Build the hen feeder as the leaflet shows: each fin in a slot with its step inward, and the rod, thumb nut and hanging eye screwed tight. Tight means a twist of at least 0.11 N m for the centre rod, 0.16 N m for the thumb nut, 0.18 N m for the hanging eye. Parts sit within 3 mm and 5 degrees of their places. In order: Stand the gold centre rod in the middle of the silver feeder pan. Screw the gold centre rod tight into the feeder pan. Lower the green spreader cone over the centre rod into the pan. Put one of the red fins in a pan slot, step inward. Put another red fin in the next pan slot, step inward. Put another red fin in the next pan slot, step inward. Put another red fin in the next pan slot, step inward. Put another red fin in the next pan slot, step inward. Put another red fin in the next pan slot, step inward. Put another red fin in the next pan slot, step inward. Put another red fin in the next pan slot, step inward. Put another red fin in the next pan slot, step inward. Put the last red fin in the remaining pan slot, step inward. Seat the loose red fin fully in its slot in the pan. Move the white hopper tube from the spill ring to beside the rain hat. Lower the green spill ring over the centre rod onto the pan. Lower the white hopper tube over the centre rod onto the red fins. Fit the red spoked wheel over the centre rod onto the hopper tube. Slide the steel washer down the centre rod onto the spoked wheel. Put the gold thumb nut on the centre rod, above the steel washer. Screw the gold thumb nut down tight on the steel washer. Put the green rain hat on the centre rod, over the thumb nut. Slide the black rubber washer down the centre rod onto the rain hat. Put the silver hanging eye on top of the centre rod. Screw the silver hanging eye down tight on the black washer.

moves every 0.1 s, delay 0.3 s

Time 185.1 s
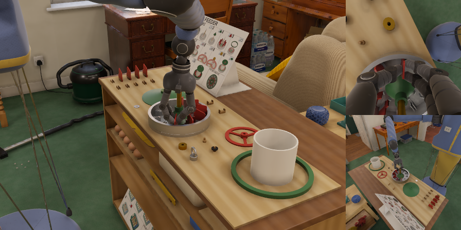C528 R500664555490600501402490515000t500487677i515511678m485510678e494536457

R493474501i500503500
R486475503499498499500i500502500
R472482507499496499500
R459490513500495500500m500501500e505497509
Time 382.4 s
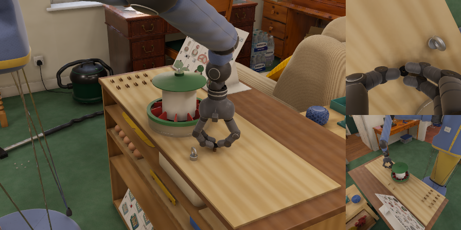C528 R531674524500600500403500524007t500482659i515512660m485511660e486531443

R497477504500499500500t500503499i500497499
R493464511500497500500
R489456518499494499500e500482500
R485450524499492499500t500503498i500497498m500498499e502480504
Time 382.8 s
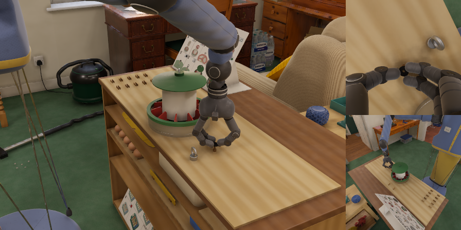C528 R531672524500600500403500524007t500482659i515512660m485511660e486530443

R483449529499491499500t500503498m500498499e504481508
R483452531499491499500e506481511
R483456532499490499500t500504498i500497499m500498499e508481515
R481461534500489499500e509482518
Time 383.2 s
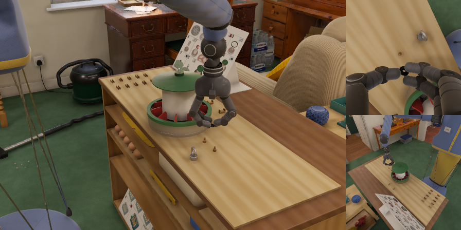C528 R529658529502600500402502518005t500483659i515512660m485510660e485523442

R479465536500489499500e510484520
R477469540500488499500e512484524
R476473542500487499500e513485527
R473476546500485498500e515486533
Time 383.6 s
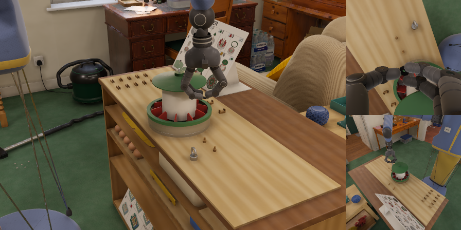C528 R521637544504600500400504502005t500483659i515511659m485509659e488515447

R472477549500485498500i500497500e516486537
R474484546500486498500t500503498e515490535
R478492537501488499500e511495530
R485501525501492500500e507499518
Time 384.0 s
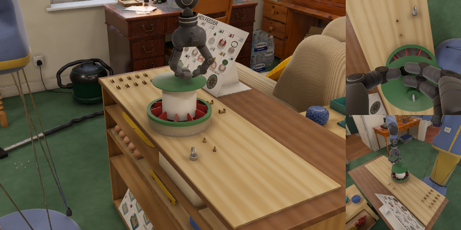C528 R512625562507600501402507483005t500483659i515511659m485509659e493508460

R491507514501496500500m500499500e505506511
R495506506501498500500e502507503
Ri500498499
R498499501
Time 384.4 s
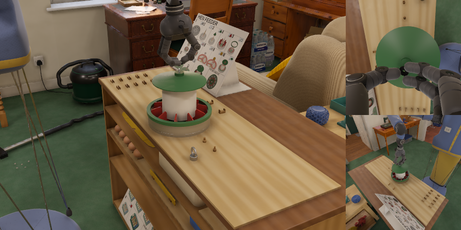C528 R503622577509600503406509467005t500483659i515511660m485509659e499504474

R498498501
hold
hold
R499499499502500499500
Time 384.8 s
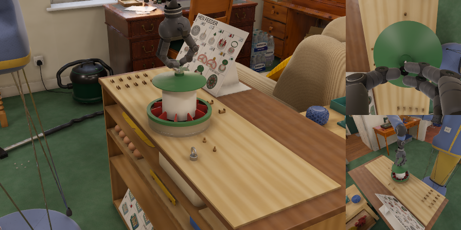C528 R502624579509600504407509465005t500483659i515511660m485509660e500505475

R500499496505500499500
R500499494507500498500
R500499493508500498500
R500500495508500498500
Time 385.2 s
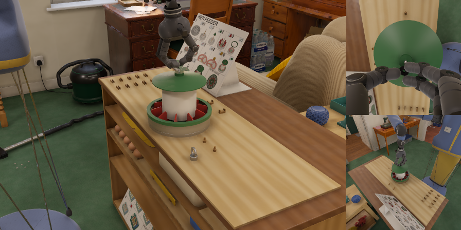C528 R502624579509599505407510465005t500483659i515511660m485509660e499505474

R499501497507500499500
R499503498504500499500
R499504499
R499504501
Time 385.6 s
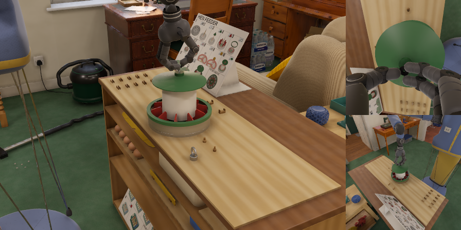C528 R503624577512598516407517467005t500483659i515511660m485509660e495509462

R498498501
Rt500504498i500499501m500498499
hold
hold
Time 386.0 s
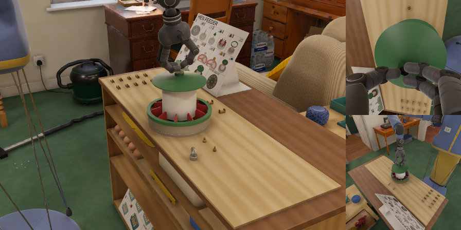C528 R503626576512598518407518467004t500483659i515510658m485509660e493512458

R499498500
hold
Rt500503498
R499499501
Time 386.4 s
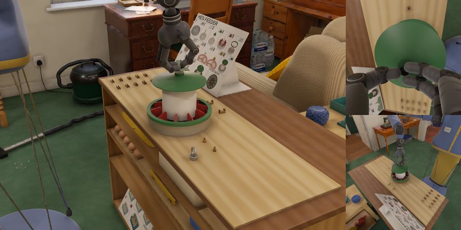C528 R503625576512598518407518467004t500483659i515511659m485509660e493512458

hold
R498500501
hold
R498500501
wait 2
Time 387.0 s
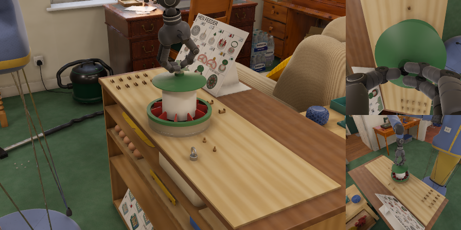C528 R503626576512598518407518467004t500483659i515511659m485509660e493512458

Rt500504498
R499500501m500498498
Rt500504497
R498500500
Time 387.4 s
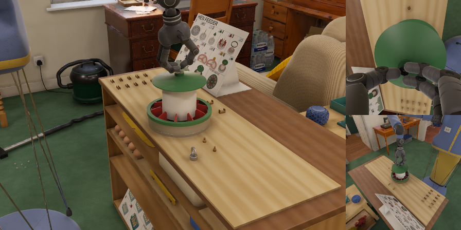C528 R503626576512598518407518467004t500483659i515511659m485509660e493512458

R498500500m500498499
R498501501i500499501
R499501501t500503498m500499500
hold
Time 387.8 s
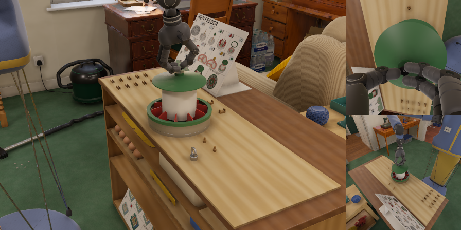C528 R503626576512598518407518467004t500483659i515511659m485509659e493512458

Rt500504498m500499499
R498500500t500503498m500499499
R498501500i500498499
hold
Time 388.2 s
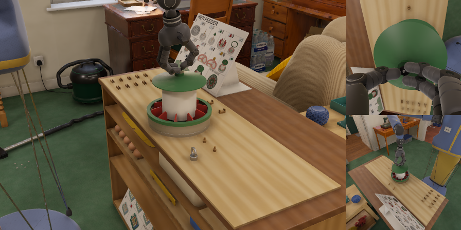C528 R503627576512598518407518467004t500483659i515511660m485509660e493513458

R499500501
R499500501
hold
R499500501
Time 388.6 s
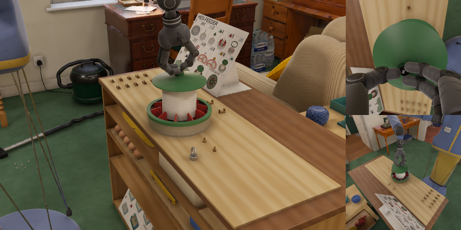C528 R503628576512598518407518467004t500483659i515511660m485509659e493513458

hold
R498501500
Rt500504498
hold
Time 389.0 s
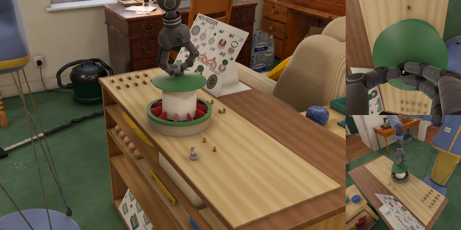C528 R503628576512598518407518467004t500483659i515511659m485509659e493513458

R499499501t500505497
Ri500499501
R499499501500500501500
R499499500500500500500
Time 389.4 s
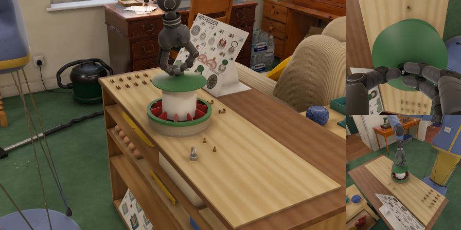C528 R503628576512598518407518467004t500483659i515510659m485508659e493513458

hold
R498499501
hold
hold
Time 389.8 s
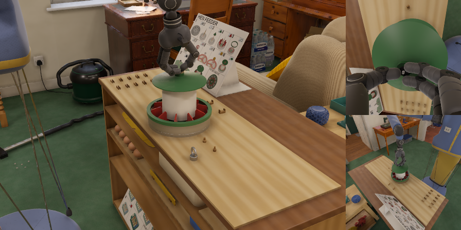C528 R503628576512598518407517467004t500483659i515511659m485509659e493513458

Rt500504497
Rt500502499
Rt500499500i500501500m500501500
Rt500498500i500502500m500502500
Rt500497500i500504500m500504500
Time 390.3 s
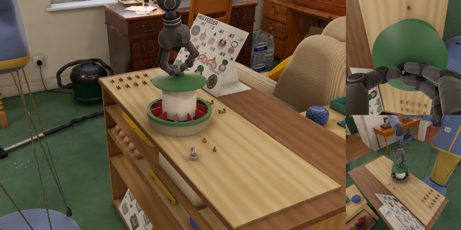C528 R503628576512598518407518467004t500483659i515511659m485509659e493513458

R499497500t500496500i500505501m500505500
R499490500t500491500i500512501m500511500
R499482500t500487501i500517501m500517501
R499481496t500490501i500513501m500515501
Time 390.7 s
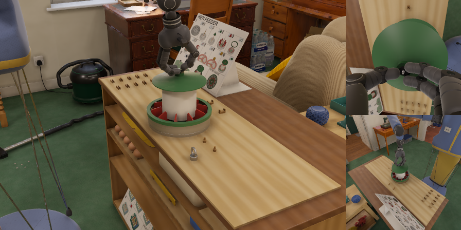C528 R503628576512598518407518467008t500481659i515512658m485511659e493513458

R500486490499499500500
R503496478498498501500
R506506468497497502500t500500499e486505476
R507516457496496503500e482510469
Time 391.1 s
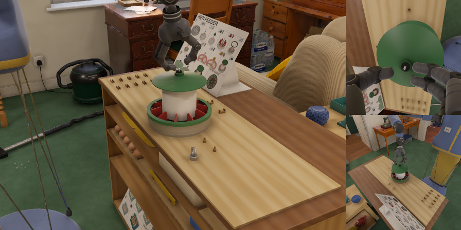C528 R503622574512598518407518467036t500469660i515528660m485527660e492511456

R508522452495496502500t500501499e481515467
R509528448495496502500e480517468
R509530450495496502500
R508533451495496502500
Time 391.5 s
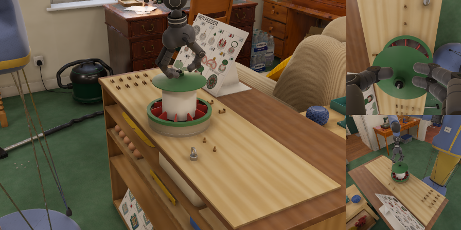C528 R506626559508599514409513462038t500468659i515529660m485529660e487513447

R508535452495496502500
R508536453495497502500e486514482
R507536455495497502500e489512487
R506535460495497501500e490513487
